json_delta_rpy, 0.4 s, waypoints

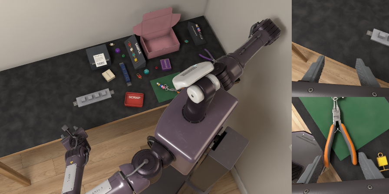R 212 -363 18, 34 19 -92, 49 -87 0, 69. L 515 256 138, 69 -15 -71, -21 -98 0, 60. Base. Camera -59 425 1521, 26 -36 -90, -78 -62 2

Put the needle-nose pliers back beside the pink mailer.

{"right": {"position": {"x": 2.7, "y": 1.4, "z": 1.1}, "rotation": {"roll": -0.7, "pitch": 1.3, "yaw": 0.7}}, "left": {"position": {"x": 0.4, "y": 0.1, "z": -0.2}}, "base": {"forward": 0.0, "left": 0.1, "turn_left": 0.0}}
